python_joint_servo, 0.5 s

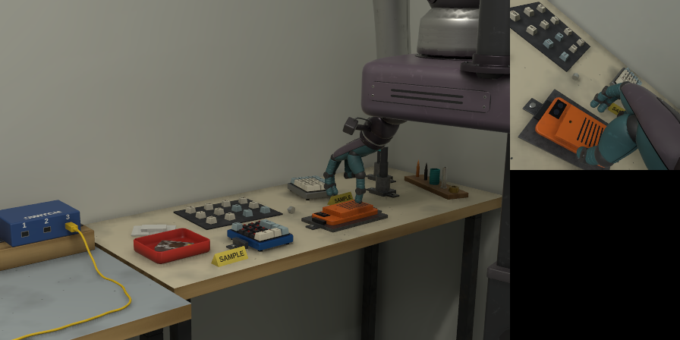R joints 38 70 -6 110 -36 -41 10, 414 -229 881, 1 3 -100, 98 -20 0, 64, tips 15 7 124, 24 86 126, 7 86 126, -10 41 62, -22 41 56. Torso joints 903. Base. Camera -442 1091 1311, 63 -74 -24, -76 -65 0
arm.servo_j([0.663, 1.230, -0.102, 1.920, -0.636, -0.712, 0.176])
arm.gripper.move(0.064)
arm.move_thumb(0.015, 0.007, 0.124)
arm.move_index(0.024, 0.086, 0.126)
arm.move_middle(0.007, 0.086, 0.126)
arm.move_ring(-0.010, 0.041, 0.062)
arm.move_little(-0.022, 0.041, 0.056)
torso.move(0.903)
base.move(0.000, 0.000, 0.000)

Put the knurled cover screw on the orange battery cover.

arm.servo_j([0.663, 1.221, -0.101, 1.927, -0.638, -0.708, 0.178])
arm.move_thumb(0.015, 0.005, 0.124)
arm.move_index(0.023, 0.089, 0.126)
arm.move_middle(0.006, 0.080, 0.123)
arm.move_ring(-0.010, 0.041, 0.065)
arm.move_little(-0.021, 0.040, 0.059)
